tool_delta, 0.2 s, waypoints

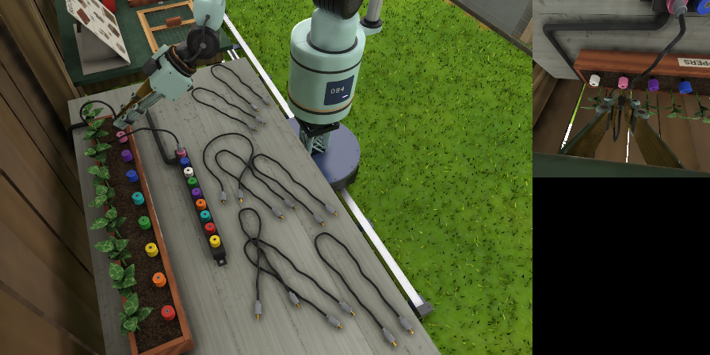R -416 763 817, -75 62 -22, 28 0 -96, 13. Camera 930, 0 79 62, 100 0 0

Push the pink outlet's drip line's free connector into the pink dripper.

R504500504500500500487
